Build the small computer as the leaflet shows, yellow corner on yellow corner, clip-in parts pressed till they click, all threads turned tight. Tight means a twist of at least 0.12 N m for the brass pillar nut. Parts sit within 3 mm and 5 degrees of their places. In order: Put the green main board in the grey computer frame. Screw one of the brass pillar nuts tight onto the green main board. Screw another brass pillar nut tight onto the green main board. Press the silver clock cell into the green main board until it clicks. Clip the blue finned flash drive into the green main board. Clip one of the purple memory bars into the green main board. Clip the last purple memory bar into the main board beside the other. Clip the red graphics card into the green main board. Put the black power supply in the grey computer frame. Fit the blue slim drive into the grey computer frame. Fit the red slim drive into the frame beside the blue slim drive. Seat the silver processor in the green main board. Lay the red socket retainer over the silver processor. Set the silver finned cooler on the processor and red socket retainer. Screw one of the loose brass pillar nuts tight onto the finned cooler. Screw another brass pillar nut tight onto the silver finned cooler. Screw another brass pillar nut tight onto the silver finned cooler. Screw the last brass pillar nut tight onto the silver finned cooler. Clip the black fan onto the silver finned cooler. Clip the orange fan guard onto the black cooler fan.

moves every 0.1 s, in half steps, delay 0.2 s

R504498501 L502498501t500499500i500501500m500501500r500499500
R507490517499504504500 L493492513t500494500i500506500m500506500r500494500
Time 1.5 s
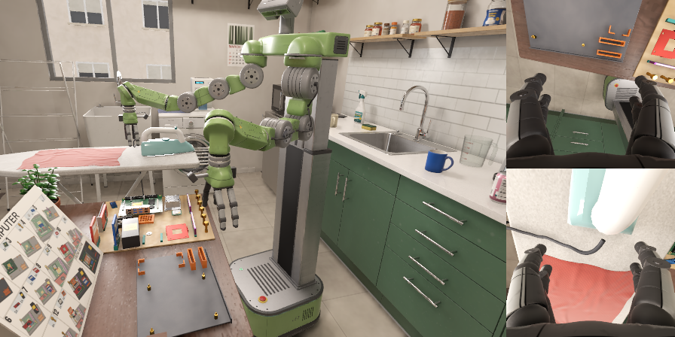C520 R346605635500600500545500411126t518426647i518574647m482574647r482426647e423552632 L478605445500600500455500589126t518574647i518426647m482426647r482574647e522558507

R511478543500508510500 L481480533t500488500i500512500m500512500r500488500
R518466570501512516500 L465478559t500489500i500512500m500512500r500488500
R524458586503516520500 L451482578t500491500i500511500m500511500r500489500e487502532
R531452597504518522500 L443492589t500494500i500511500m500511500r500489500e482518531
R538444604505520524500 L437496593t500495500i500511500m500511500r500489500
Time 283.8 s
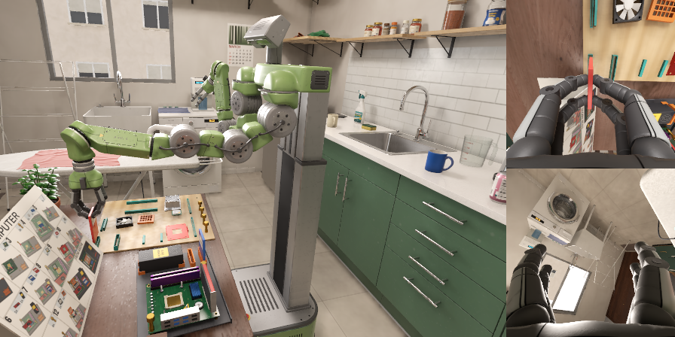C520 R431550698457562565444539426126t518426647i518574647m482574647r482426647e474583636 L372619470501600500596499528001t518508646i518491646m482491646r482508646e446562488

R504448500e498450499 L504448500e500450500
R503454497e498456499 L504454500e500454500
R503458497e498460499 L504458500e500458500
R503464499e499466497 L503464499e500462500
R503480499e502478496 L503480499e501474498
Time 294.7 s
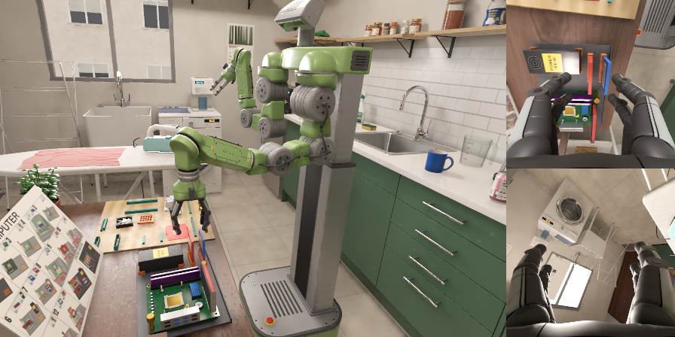C520 R459535693456562565445539426126t518426647i518574647m482574647r482426647e502568630 L456618451500600500594500534097t519557651i518445652m482445651r482555651e521575487

hold
Lt500504499
Lt499500500m500499500
L501496503t500493500i500503500m500503500r500497500
L493486521498500499500t500486500i500508500m500509500r500491500
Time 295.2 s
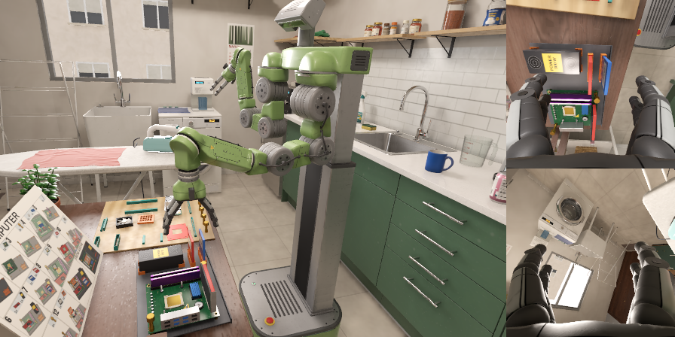C520 R459535693456562565445539426126t518426647i518574647m482574647r482426647e502568630 L456618451500600500594500534126t519575646i518427647m482426646r482574646e521575487

L484476543496502498500i500512500m500512500r500488500
L475480572494502495500t500490500i500511500m500512500r500488500e489486528
L468488593492502494500t500494500i500511500m500512500r500489500e482490534
L462496606492502494500t500495500i500511500m500512500r500488500e477492536
L459498607492502494500t500496500i500511500m500512500r500488500
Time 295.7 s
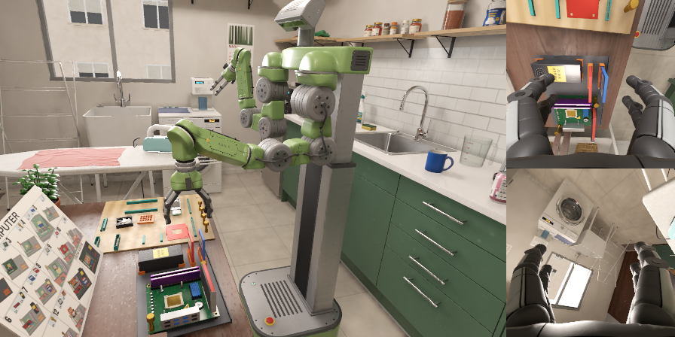C520 R459535693456562565445539426126t518426647i518574647m482574647r482426647e502568630 L452615462503600496594499533104t518560647i518439647m482440647r482560647e520573490

L461502608492502494500t500495500i500511500m500512499r500488500
L461504608492502494500t500493500i500511496m500512494r500488494
L461510608492502494500t500492500i500511492m500512489r500488490
L462516606494502495500t500491499i500512486m500513485r500488485
L463526604494502495500t500491495i500511487m500511489r500489489
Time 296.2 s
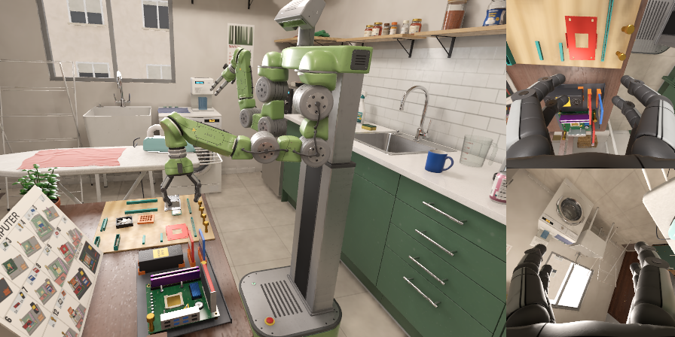C520 R459535693456562565445539426126t518426647i518574647m482574647r482426647e502568630 L440616492510599487595495532075t518549647i518459644m482461641r482539642e510568502

L463534602493502497500t500491492i500510491m500503494r500497493
L464546596493502497500t500491489i500503497m500503499r500497498
L468556589493502497500t500488488i500503499m500502500r500498499
L473566571496502498500t500490493i500501500m500501500r500499500
L482572553498502499500t500496502i500508498m500506498r500493498
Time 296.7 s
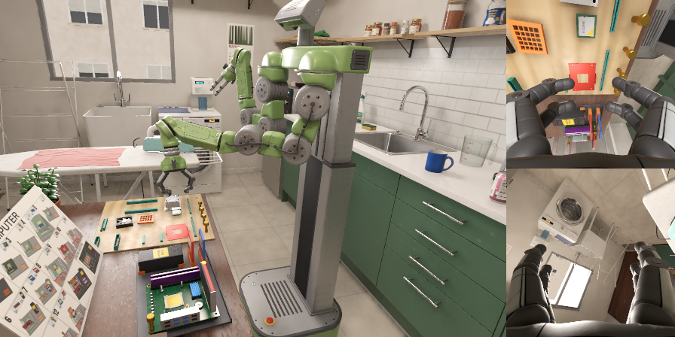C520 R459535693456562565445539426126t518426647i518574647m482574647r482426647e502568630 L430626518515597479595492531047t518534635i518471631m482471631r482530631e496566515

L492570527t500506504i500501500m500501500r500499500
L498558510t500501498r500499500
L501534498501500503500t500498495
Lm500499500
Lt500497498
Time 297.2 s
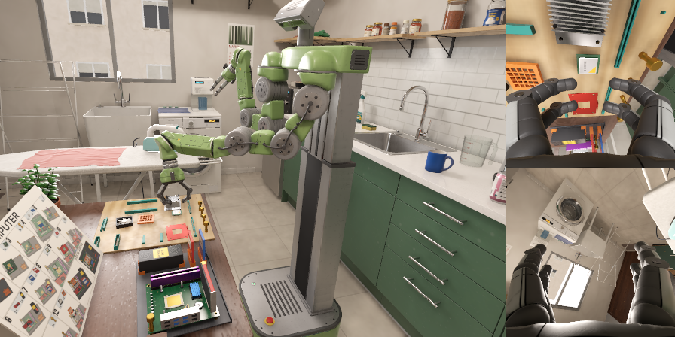C520 R459535693456562565445539426126t518426647i518574647m482574647r482426647e502568630 L427641526516596477595491530041t518531632i518473631m482473631r482527630e491571519

hold
L501502498
L502516496502500501500
L503532495
L504538495502502501500
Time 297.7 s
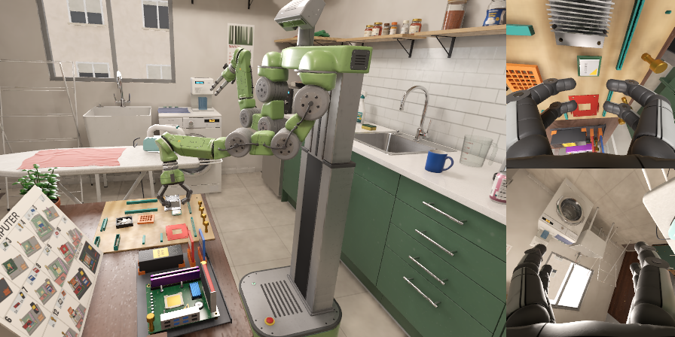C520 R459535693456562565445539426126t518426647i518574647m482574647r482426647e502568630 L427642526516596477595492530039t518528630i518473631m482473631r482527630e491571519

L502534496
L503526499
L503518499
L503510499
hold
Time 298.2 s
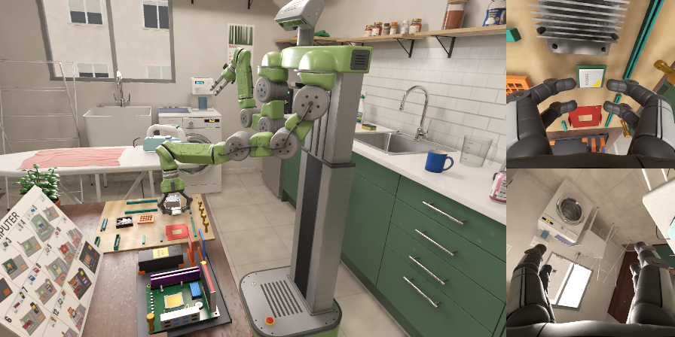C520 R459535693456562565445539426126t518426647i518574647m482574647r482426647e502568630 L427651525515596478595492530039t518528630i518473631m482473631r482527630e491575519

hold
L503498499
Lt500497500i500503500m500503500r500497500
Lt500492500i500509500m500508500r500492500
Lt500489500i500512500m500512500r500488500
Lt500490500i500512500m500512500r500488500
Lt500502499i500502499m500503500r500497500
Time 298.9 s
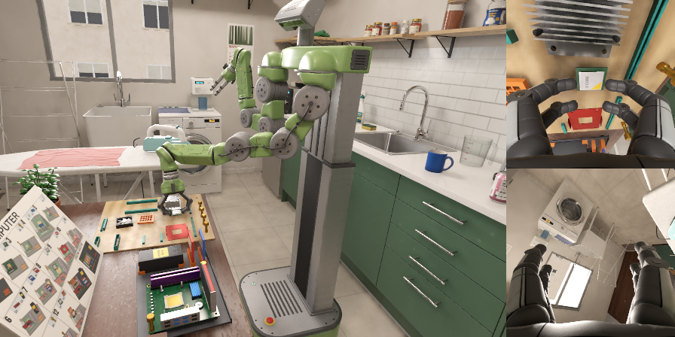C520 R459535693456562565445539426126t518426647i518574647m482574647r482426647e502568630 L427651525515596478595492530030t518523631i518477631m482477631r482523630e491575519

Lt500500497i500506496m500500498r500501498
Lt500498496i500509494m500501497r500499497
Lt500495497m500504497r500497497
Lm500503498
Lt500491497i500511496m500505499r500494499
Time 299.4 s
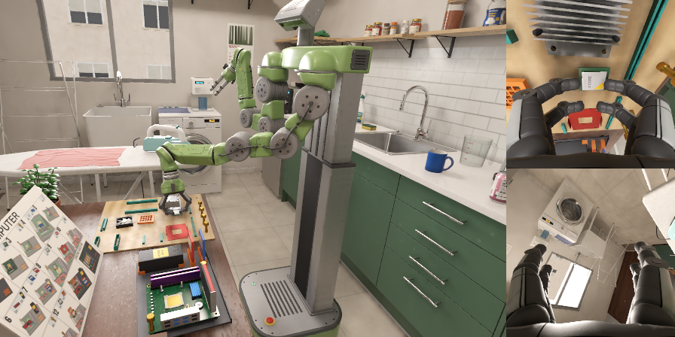C520 R459535693456562565445539426126t518426647i518574647m482574647r482426647e502568630 L427651525515596478595492530030t518525631i518479631m482484629r482516629e491575519

hold
Lr500497500
hold
hold
hold
